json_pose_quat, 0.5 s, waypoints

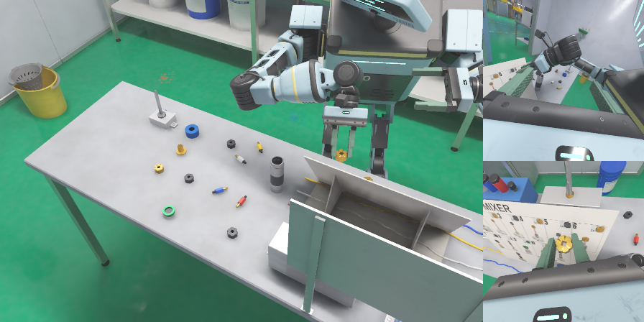R 566 -109 255, 71 1 -70, 1 -100 0, 31. L 431 70 381, -1 -100 -7, -99 0 14, 110. Camera 1354 -200 1073, -66 -16 -74, -17 98 -6
{"right": {"position": [0.566, -0.109, 0.255], "rotation": [0.002, -0.923, -0.003, -0.385], "gripper": 0.031}, "left": {"position": [0.431, 0.070, 0.381], "rotation": [0.517, 0.549, -0.483, 0.445], "gripper": 0.110}}

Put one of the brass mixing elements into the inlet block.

{"right": {"position": [0.517, -0.302, 0.301], "rotation": [-0.083, -0.902, 0.193, -0.377], "gripper": 0.021}, "left": {"position": [0.430, 0.070, 0.381]}}
